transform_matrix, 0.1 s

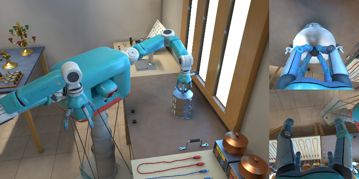R 314 -300 1162, 0 0 -100, 0 100 0, 126, tips 0 -73 123, 72 0 123, 0 72 123, -72 0 123. L 364 431 959, 2 -1 -100, 92 39 2, 18, tips 0 15 123, 13 0 122, 0 -16 123, -18 0 123. Base. Camera 986 -666 1761, -59 61 -54, 73 68 -3
right matrix: -1.000 0.001 -0.001 0.314 0.001 1.000 0.004 -0.300 0.001 0.004 -1.000 1.162; gripper: 0.126; thumb: 0.000 -0.073 0.123; index: 0.072 0.000 0.123; middle: 0.000 0.072 0.123; ring: -0.072 0.000 0.123
left matrix: -0.394 0.919 0.023 0.364 0.919 0.394 -0.005 0.431 -0.014 0.019 -1.000 0.959; gripper: 0.018; thumb: 0.000 0.015 0.123; index: 0.013 0.000 0.122; middle: 0.000 -0.016 0.123; ring: -0.018 0.000 0.123
base: 0.000 0.000 0.000

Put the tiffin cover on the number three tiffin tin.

left matrix: -0.394 0.919 0.023 0.364 0.919 0.395 -0.005 0.432 -0.014 0.019 -1.000 0.958; gripper: 0.020; thumb: 0.000 0.017 0.123; index: 0.015 0.000 0.122; middle: 0.000 -0.018 0.123; ring: -0.020 0.000 0.123
